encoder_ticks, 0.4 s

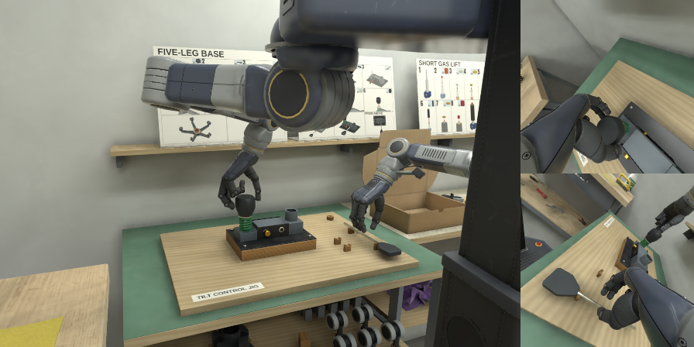R joints 35 53 -71 69 84 -82 -76, 486 -104 71, 0 -1 -100, -19 98 0, 21, tips 15 29 124, 23 65 125, 6 65 125, -10 41 66, -21 39 59. L joints 41 92 -103 87 76 -91 133, 507 252 160, -1 -26 -97, -8 -96 26, 58, tips 15 -10 124, 24 -83 125, 6 -83 125, -10 -40 66, -21 -39 59. Torso joints 606. Base. Camera -419 366 448, 96 -16 -22, -17 -99 1
2449,2645,1242,2836,3006,1114,1180,21,15,29,124,23,65,125,6,65,125,-10,41,66,-21,39,59,2513,3094,871,3042,2912,1011,3567,58,15,-10,124,24,-83,125,6,-83,125,-10,-40,66,-21,-39,59,606,0,0,2048

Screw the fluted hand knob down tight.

2450,2645,1242,2837,3006,1114,1180,21,15,28,124,23,64,125,6,65,125,-10,41,67,-21,39,59,2471,3065,902,2951,2994,915,3848,50,15,-14,125,24,-76,125,6,-78,125,-10,-40,65,-21,-39,59,606,0,0,2048
